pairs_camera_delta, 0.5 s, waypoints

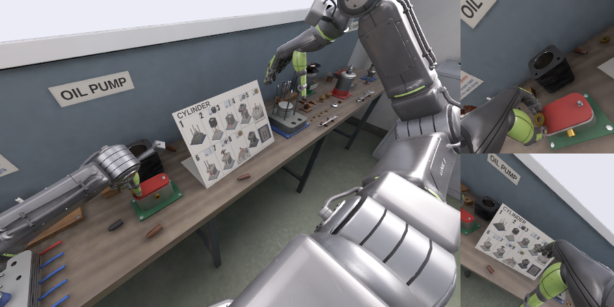R 147 -181 486, 0 73 68, -63 -53 57, 96, tips 15 -12 123, 21 106 124, 4 106 125, -13 107 122, -28 104 102. L -303 111 569, 0 74 67, 75 44 -49, 28, tips 14 -24 125, 23 -67 125, 7 -67 125, -10 -40 66, -22 -39 59. Base. Head -39 43. Camera 571, 0 -73 -69

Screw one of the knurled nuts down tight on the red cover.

R: position x=-2 y=+0 z=-2 rotation rx=+0.1 ry=+0.0 rz=-0.1 | L: position x=-2 y=+1 z=-1 rotation rx=+0.2 ry=+0.0 rz=+0.0 grip=+2 thumb thumb_x=+2 thumb_y=+1 thumb_z=-1 index index_x=+1 index_y=-6 index_z=+0 middle middle_x=+0 middle_y=-5 middle_z=+0 ring ring_x=+0 ring_y=+0 ring_z=+0 little little_x=+0 little_y=+0 little_z=-1
